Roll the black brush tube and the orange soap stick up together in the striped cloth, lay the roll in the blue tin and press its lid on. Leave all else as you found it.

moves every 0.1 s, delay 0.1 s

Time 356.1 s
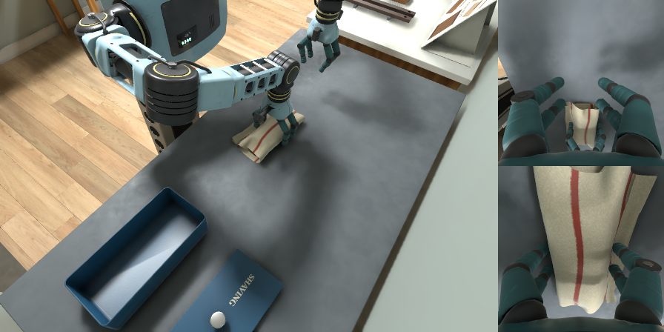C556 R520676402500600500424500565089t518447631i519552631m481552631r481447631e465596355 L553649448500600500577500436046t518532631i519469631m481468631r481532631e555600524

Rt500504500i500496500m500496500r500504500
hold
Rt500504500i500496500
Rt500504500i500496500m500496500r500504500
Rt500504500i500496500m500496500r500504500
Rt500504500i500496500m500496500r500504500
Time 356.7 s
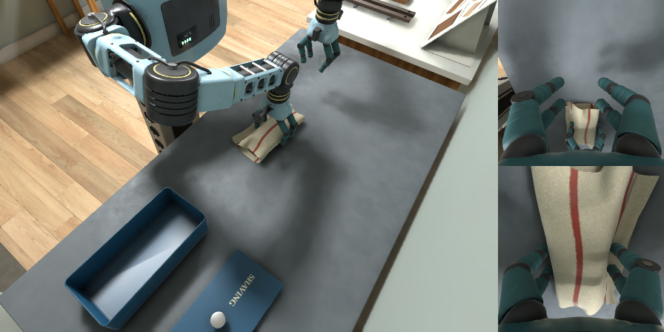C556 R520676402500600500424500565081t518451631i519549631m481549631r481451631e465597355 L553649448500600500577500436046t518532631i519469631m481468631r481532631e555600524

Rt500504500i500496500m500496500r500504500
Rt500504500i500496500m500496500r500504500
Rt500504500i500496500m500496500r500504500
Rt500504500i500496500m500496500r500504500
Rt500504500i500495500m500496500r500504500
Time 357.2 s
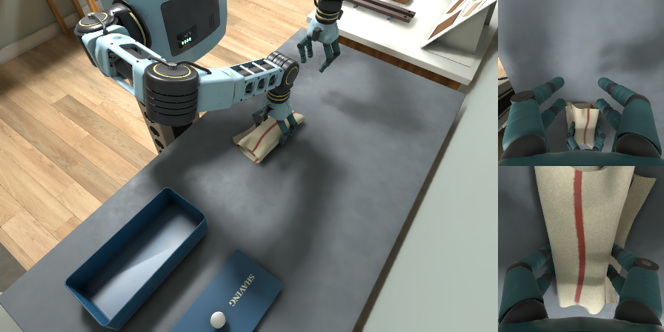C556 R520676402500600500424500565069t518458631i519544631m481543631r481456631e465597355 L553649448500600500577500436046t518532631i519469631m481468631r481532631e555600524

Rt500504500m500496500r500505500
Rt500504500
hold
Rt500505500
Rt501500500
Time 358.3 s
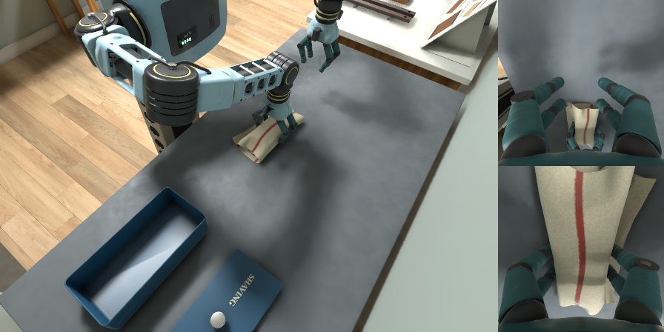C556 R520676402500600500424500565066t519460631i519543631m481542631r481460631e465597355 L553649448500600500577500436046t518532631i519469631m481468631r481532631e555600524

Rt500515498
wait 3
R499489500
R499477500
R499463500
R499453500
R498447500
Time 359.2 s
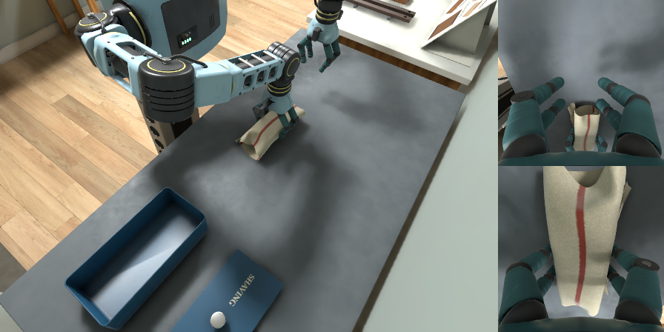C556 R520670402500600500424500565066t519460631i519543631m481542631r481460631e464594354 L553649448500600500577500436046t518532631i519469631m481468631r481532631e555600524

R499445500
R499453500
R499465500
R499480500
R499491500
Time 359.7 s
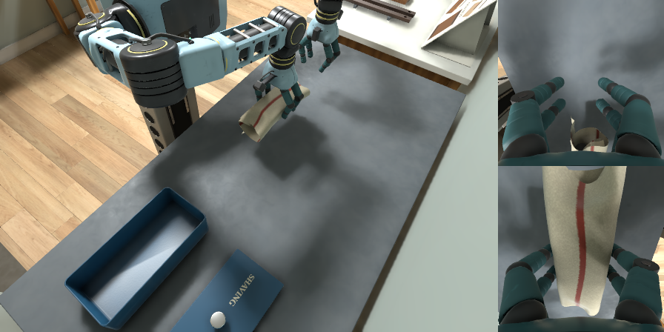C556 R520648402500600500424500565066t519460631i519543631m481542631r481460631e461585354 L553649448500600500577500436046t518532631i519469631m481468631r481532631e555600524

hold
hold
R498499500
hold
B500499502
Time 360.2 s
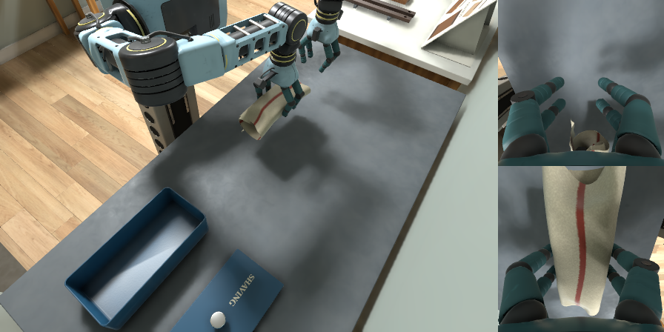C556 R520647402500600500424500565066t519460631i519543631m481542631r481460631e461584354 L553649448500600500577500436046t518532631i519469631m481468631r481532631e555600524

B499497504
B499496505
B499495506
B499494508
B498493509
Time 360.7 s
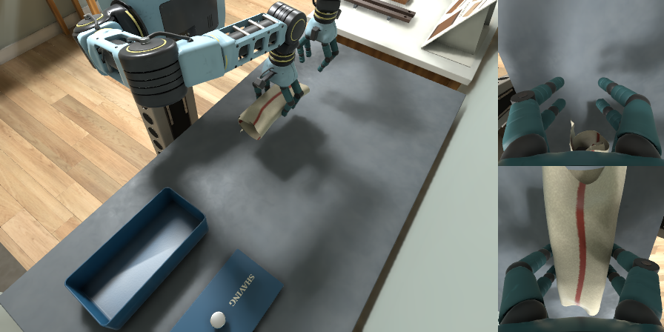C556 R519647402500600500423500563066t519460631i519543631m481542631r481460631e461584354 L551649449500600500578500437046t518532631i519469631m481468631r481532631e553600525

B498492510
B498492511
B498491512
B498490513
B498490514
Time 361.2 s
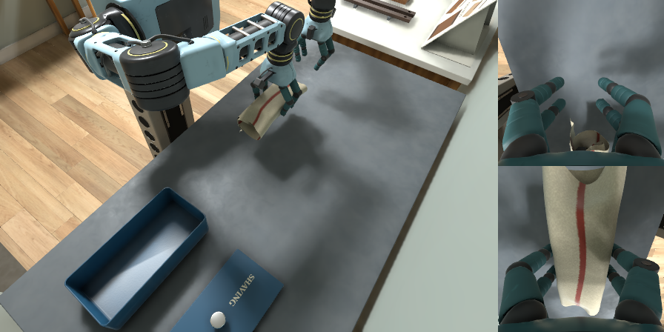C556 R518647403500600500420500560066t519460631i519543631m481542631r481460631e462584352 L548649450500600500580500440046t518532631i519469631m481468631r481532631e547600526

B498490514
B497489514
B497489514
B498490514
B498490513
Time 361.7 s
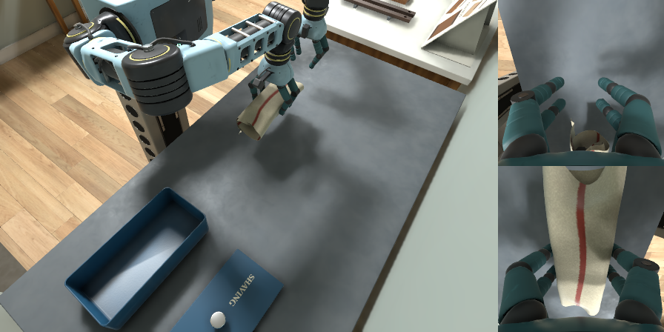C556 R517647403500600500417500556066t519460631i519543631m481542631r481460631e463584349 L544649452500600500583500445046t518532631i519469631m481468631r481532631e539600528

B498490512
B498491512
B498492511
B498493510
B499493509
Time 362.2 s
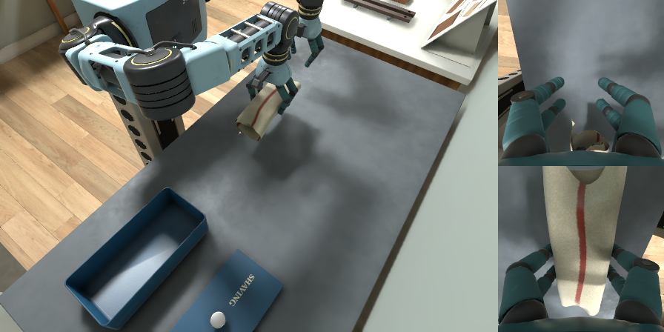C556 R516647403500600500415500552066t519460631i519543631m481542631r481460631e465584347 L541649454500600500586500448046t518532631i519469631m481468631r481532631e533600529

B499494508
B499496506
B499497504
B499498503
hold
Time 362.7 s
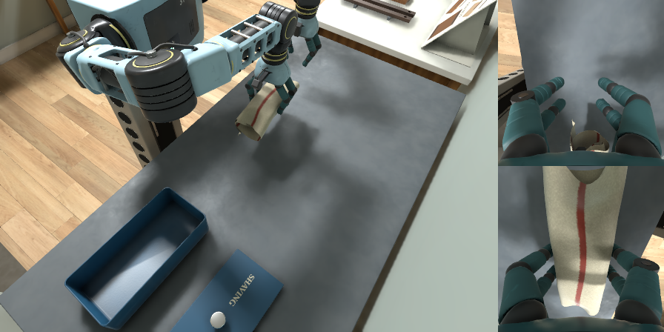C556 R515647403500600500414500550066t519460631i519543631m481542631r481460631e465584346 L539649454500600500587500450046t518532631i519469631m481468631r481532631e529600530

B499496505
B498490512
B498489515
B499494509
hold
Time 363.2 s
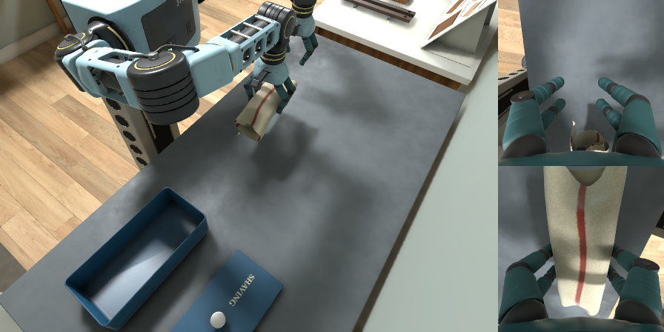C556 R514647403500600500412500547066t519460631i519543631m481542631r481460631e466584344 L536649455500600500588500453046t518532631i519469631m481468631r481532631e524600530

hold
hold
hold
hold
hold
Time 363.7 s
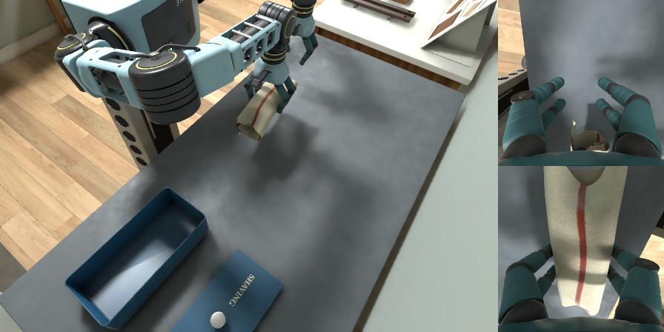C556 R515647404500600500412500547066t519460631i519543631m481542631r481460631e467584344 L537649455500600500588500453046t518532631i519469631m481468631r481532631e523600530

hold
hold
R498499498
R492498490
R485498479500501500500
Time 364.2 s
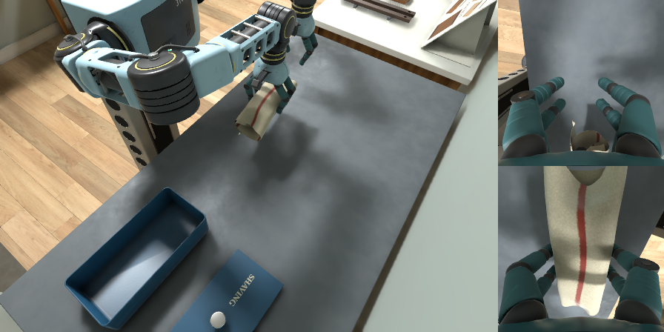C556 R514647403500600500412500547066t519460631i519543631m481542631r481460631e466584344 L537649455500600500588500453046t518532631i519469631m481468631r481532631e523600530

R476497465500502500500
R469496453500502500500
R463496444500502500500
R460496438500503501500
R459495436500503501500
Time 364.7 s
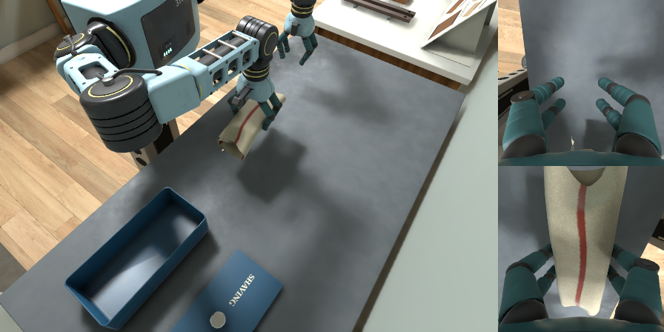C556 R505646388501600500413501549066t519460631i519543631m481542631r481460631e453585331 L537649455500600500588500453046t518532631i519469631m481468631r481532631e523600530

R458495436499503501500
R458496437499503501500e429514476
R458496437499503501500e430517484
R458495436499503501500e430520491
R458496436499503501500e432524497
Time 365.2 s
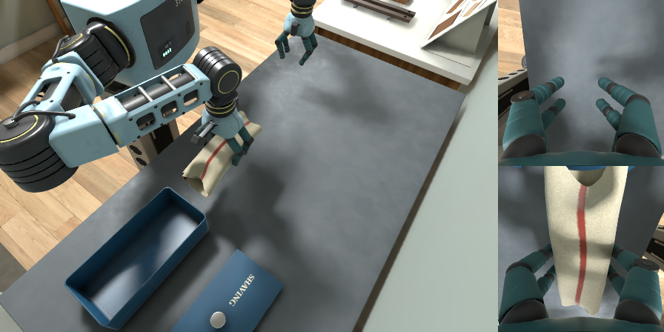C556 R485644358501600501415501553066t519460631i519543631m481542631r481460631e422591318 L537649455500600500588500453046t518532631i519469631m481468631r481532631e523600530

R458496436499503501500
R458496437499503501500
R458495437499503501500
R458495437499503501500
R459495437499503502500
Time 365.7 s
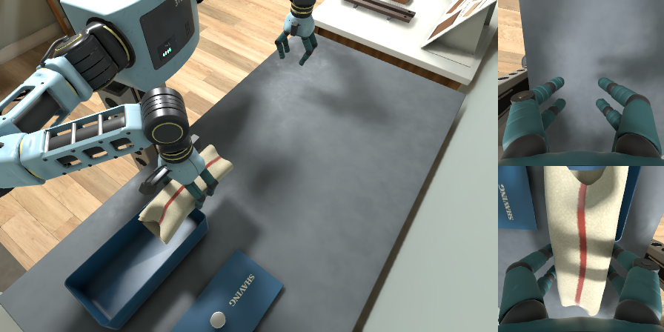C556 R467643330501600501418501557066t519460631i519543631m481542631r481460631e394602320 L537649455500600500588500453046t518532631i519469631m481468631r481532631e523600530

R460496438499503502500
R464498445499503501500e481513511
R469501454e484512509
R477507467499502501500e490509506
R484511478
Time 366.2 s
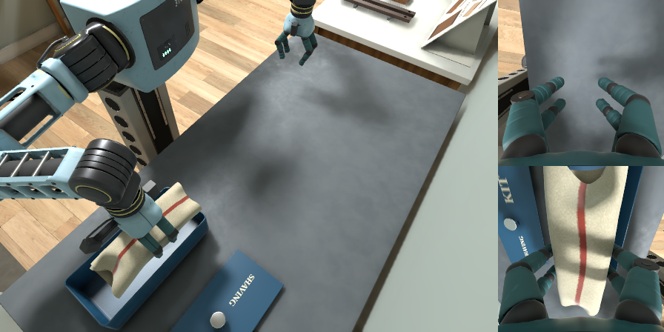C556 R452643306501600501420500560066t519460631i519543631m481542631r481460631e381609326 L536649455500600500588500453046t518532631i519469631m481468631r481532631e523600530

R492509489
R496504496
hold
hold
hold
hold
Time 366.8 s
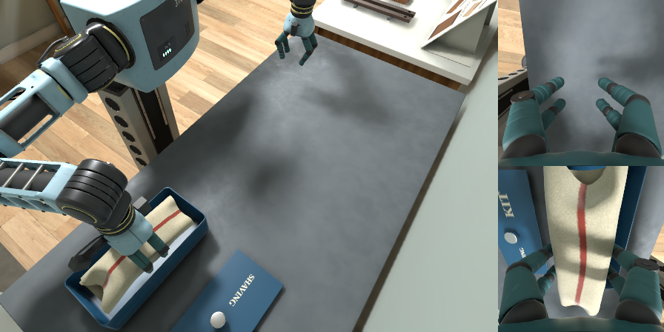C556 R449646301500600500421499561066t519460631i519543631m481542631r481460631e379610327 L537649455500600500588500453046t518532631i519469631m481468631r481532631e524600530

R500499501
R501498502
hold
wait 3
R493507506500501499500
R488516510
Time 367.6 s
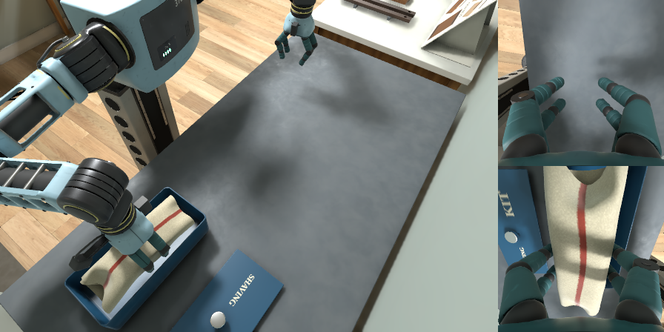C556 R449646302500600500421499561066t519460631i519543631m481542631r481460631e380610327 L537649455500600500588500453046t518532631i519469631m481468631r481532631e524600530

R485526511
R486530510499501500500
R490533508e487510511
R494534506
R495532505
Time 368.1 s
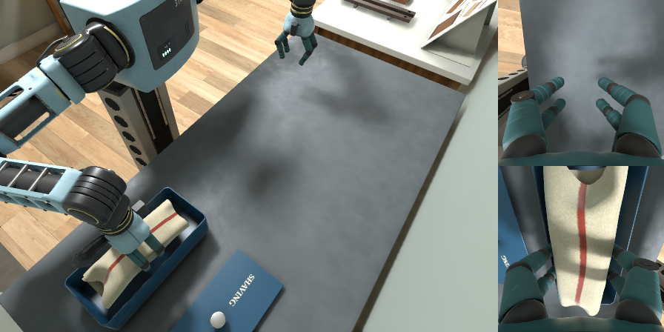C556 R444658305500600499422500562066t519460631i519543631m481542631r481460631e373614332 L536649455500600500588500453046t518532631i519469631m481468631r481532631e524600530

R494529505
R494525505
R494522505
R496521503
R498520502
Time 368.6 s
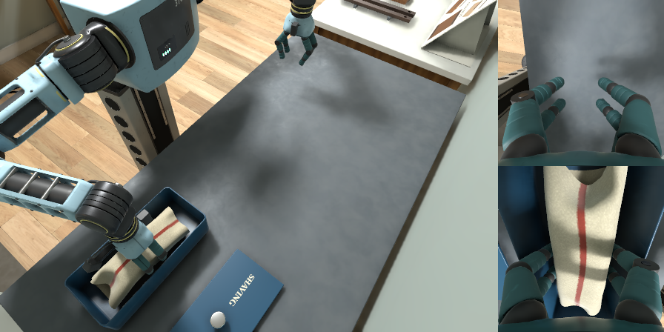C556 R442670307500600500422500562066t519460631i519543631m481542631r481460631e370615334 L536649455500600500588500453046t518532631i519469631m481468631r481532631e524600530

R500513501t500510500i500482499m500482499r500516499
R500506501t500502500i500494500m500494500r500504500
Rt500496500i500501500m500502500r500496500
R499499501t500495500i500503500m500503500r500495500
Rt500495500m500504500
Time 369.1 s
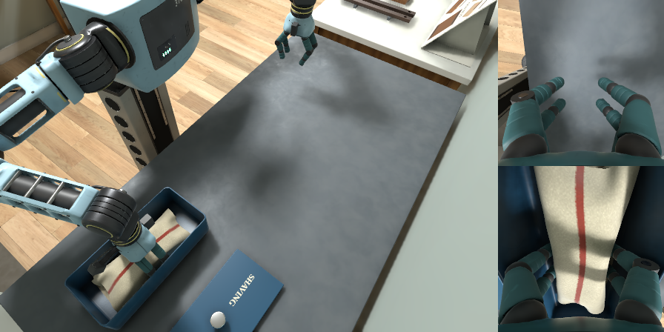C556 R442675307500600500422500562069t519458631i519543631m481543631r481457631e370614334 L537649455500600500588500453046t518532631i519469631m481468631r481532631e524600530

Rt500498500m500502500
Rr500499500
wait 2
R499488501
R499476501t500501500i500499500r500501500e500504501
R499465501501499500500
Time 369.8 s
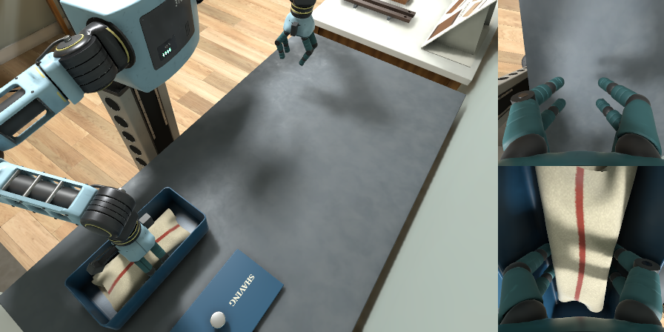C556 R442673307500600500422500562074t519455631i519545631m481545631r481455631e370614334 L537649455500600500588500453046t518532631i519469631m481468631r481532631e524600530

R500461501
R500461501t500506500i500491500m500491500r500509500
R500464501500500500500t500504500i500497500m500496500r500504500
R500470501t500505500i500494500m500494500r500506500
R499478501t499500500i500501500m500501500r500499500
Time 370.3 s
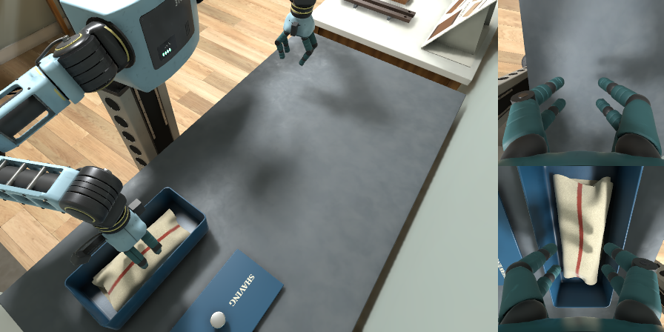C556 R442657307501600500421500562064t519459631i519540631m481540631r481460631e371615334 L537649455500600500588500453046t518532631i519469631m481468631r481532631e524600530

R499487501t500499500
hold
hold
hold
R506500495t500501500i500499500m500499500r500501500
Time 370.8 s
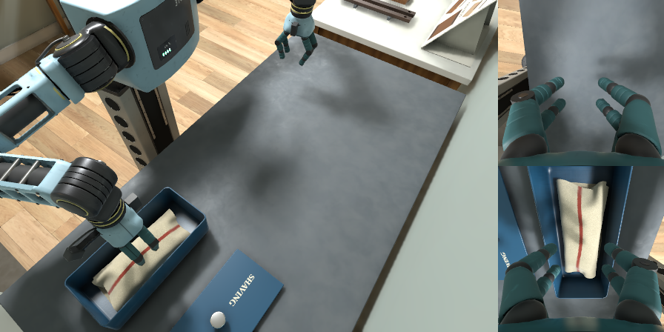C556 R442653307500600500421500562065t519459631i519541631m481541631r481459631e371614333 L537649455500600500588500453046t518532631i519469631m481468631r481532631e524600530

R514500489t500504500i500497500m500496500r500503500e514495488
R525501481i500494500m500494500r500506500e524491481
R532501476t500505500i500496500m500496500r500504500
R536501473t500503500i500496500m500497500r500504500
R538502472t500507500i500490499m500490499r500510499
